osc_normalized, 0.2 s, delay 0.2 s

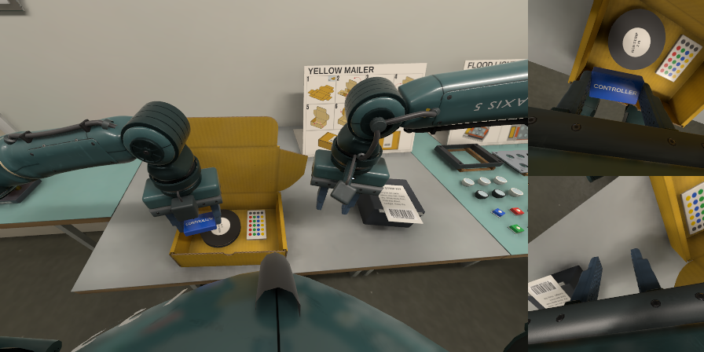R 348 -125 938, 0 -2 -100, 18 98 -1, 40. L 308 145 920, 1 1 -100, 30 -95 0, 61. Base. Head 3 46. Camera 110 4 1261, 70 3 -72, 5 -100 0

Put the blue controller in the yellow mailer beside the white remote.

[0.000, 0.000, 0.000, 0.000, 0.000, 0.000, 0.28, 0.010, -0.195, -0.138, -0.003, -0.001, -0.103, 0.11, 0.000, 0.000, 0.000, 0.000, 0.000]
